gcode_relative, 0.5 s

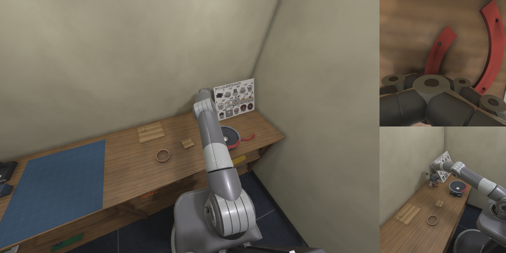R 829 -152 25, 15 -6 -99, 19 -98 9, 14, tips 0 -38 168, 30 -52 59, 0 0 171, -30 -53 56. Base. Camera 17 140 864, 64 -13 -76, -20 -98 0

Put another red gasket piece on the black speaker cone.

G91 G1 X-0.3 Y1.7 Z-2.8 A0.0 B0.0 C0.0 S9.8
M100 (thumb) 0.0 6.4 -1.7
